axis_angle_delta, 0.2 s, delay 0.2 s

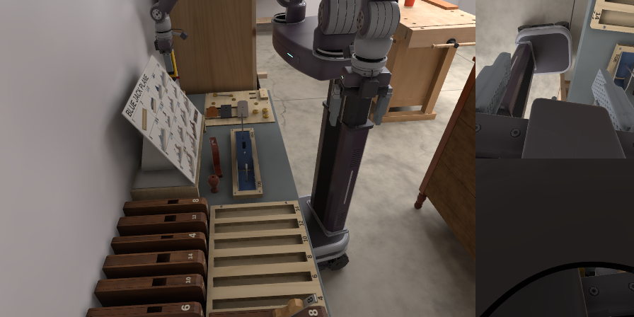R 536 -363 209, -1 0 -100, -21 -98 0, 46. L 132 443 323, 0 -1 -100, 96 -28 0, 94. Base. Camera 543 998 716, -16 -77 -62, -97 24 -5

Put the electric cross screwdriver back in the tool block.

right position: 0.0 0.0 -1.4; rotation: 0.62 -0.77 -0.14 0.1; gripper: 3.6
left position: 0.0 0.0 0.0; rotation: -0.38 -0.93 0.02 0.1
base: 0.0 0.0 0.0
